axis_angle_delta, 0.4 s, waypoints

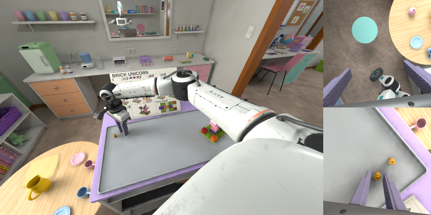R 569 -113 30, 0 0 -100, 96 30 0, 29. L 255 500 180, 0 0 -100, 84 -55 0, 128. Base. Head -37 40. Camera 138 -51 529, 61 -46 -65, -60 -80 0

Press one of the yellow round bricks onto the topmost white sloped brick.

right position: 0.1 0.0 -0.6; rotation: -0.03 -0.37 0.93 0.3
base: 0.0 0.0 0.0
head: 0.1 0.0
